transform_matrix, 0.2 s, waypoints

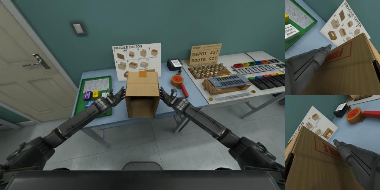R 539 -75 1012, 32 92 -20, 78 -38 -50, 24, tips 47 87 62, 23 120 81, 4 127 89, -14 119 85, -33 104 70. L 539 79 1013, 31 -93 -20, -78 -37 50, 25, tips 47 -87 62, 23 -120 81, 3 -129 86, -15 -122 82, -33 -103 71. Base. Head 0 52. Camera 128 0 1528, 61 0 -79, 0 -100 0
right matrix: 0.538 0.778 0.325 0.539 -0.004 -0.383 0.924 -0.075 0.843 -0.498 -0.203 1.012; gripper: 0.024; thumb: 0.047 0.087 0.062; index: 0.023 0.120 0.081; middle: 0.004 0.127 0.089; ring: -0.014 0.119 0.085; little: -0.033 0.104 0.070
left matrix: 0.539 -0.781 0.314 0.539 -0.002 -0.374 -0.927 0.079 0.842 0.500 -0.203 1.013; gripper: 0.025; thumb: 0.047 -0.087 0.062; index: 0.023 -0.120 0.081; middle: 0.003 -0.129 0.086; ring: -0.015 -0.122 0.082; little: -0.033 -0.103 0.071
base: 0.000 0.000 0.000
head: -0.001 0.909

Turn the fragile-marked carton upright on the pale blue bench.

right matrix: 0.124 0.920 0.373 0.512 0.000 -0.376 0.927 -0.073 0.992 -0.115 -0.046 0.994; thumb: 0.047 0.087 0.063; index: 0.023 0.120 0.080; middle: 0.004 0.130 0.085; ring: -0.015 0.121 0.083; little: -0.033 0.105 0.070
left matrix: 0.125 -0.921 0.369 0.513 0.007 -0.371 -0.929 0.078 0.992 0.119 -0.040 0.993; index: 0.023 -0.121 0.081
head: 0.001 0.909
